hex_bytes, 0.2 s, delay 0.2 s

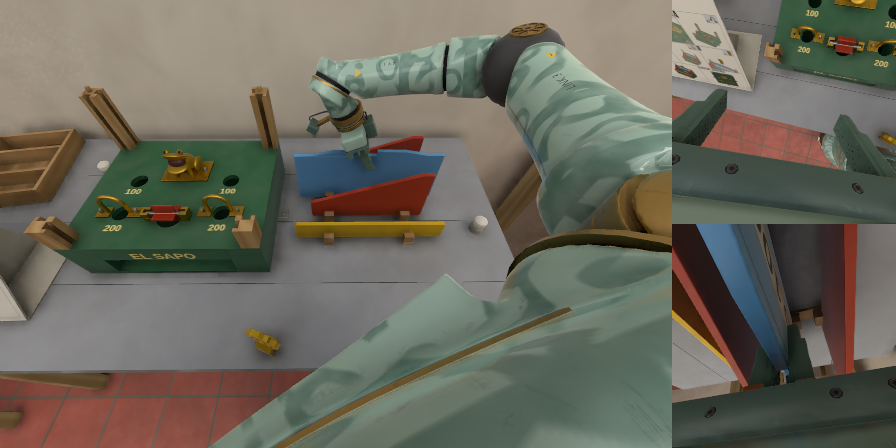R 79 447 499, 40 92 0, -1 0 100, 9. L -431 137 165, -23 90 37, 97 25 1, 110. Base. Head -34 54. Camera 569, 0 81 58, 100 0 0

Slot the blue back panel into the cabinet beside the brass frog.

77F8086D9800800800FFF800800800800800800000800800800800800
